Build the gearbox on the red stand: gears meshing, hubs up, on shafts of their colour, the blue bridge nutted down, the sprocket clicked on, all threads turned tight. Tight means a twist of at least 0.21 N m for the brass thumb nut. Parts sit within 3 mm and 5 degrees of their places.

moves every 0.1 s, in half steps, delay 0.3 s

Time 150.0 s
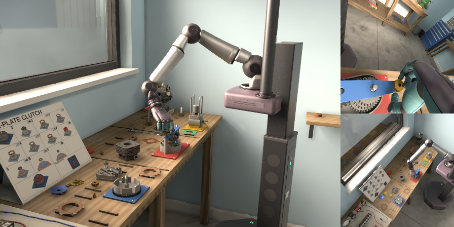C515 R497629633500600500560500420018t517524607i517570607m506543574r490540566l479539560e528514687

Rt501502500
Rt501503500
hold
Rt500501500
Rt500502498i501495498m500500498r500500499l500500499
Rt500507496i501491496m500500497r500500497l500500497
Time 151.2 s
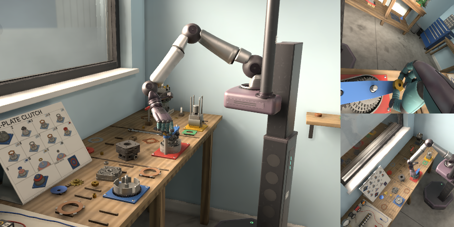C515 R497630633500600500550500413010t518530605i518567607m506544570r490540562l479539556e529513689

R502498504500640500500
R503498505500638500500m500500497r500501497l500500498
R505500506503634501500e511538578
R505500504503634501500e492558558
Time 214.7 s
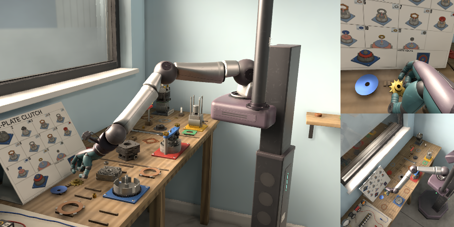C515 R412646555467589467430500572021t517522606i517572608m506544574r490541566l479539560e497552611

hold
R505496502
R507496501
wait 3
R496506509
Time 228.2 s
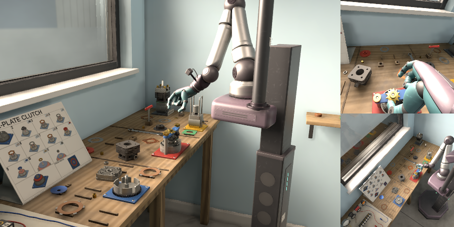C515 R507601644461587469437500577041t516508617i515585618m507543574r490540566l479540559e577481671

hold
hold
hold
hold
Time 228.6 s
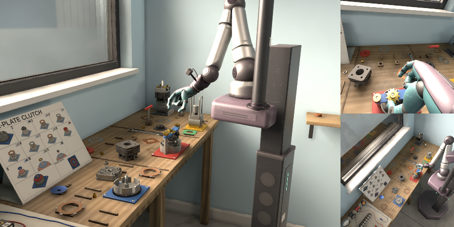C515 R507601644461587469437500577041t516508617i515585618m507543574r490540566l479540559e576481671

hold
hold
hold
hold
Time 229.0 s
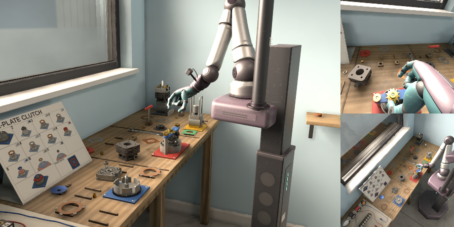C515 R507601644461587469437500577041t516508617i515585618m507543574r490540566l479540559e576481671

done
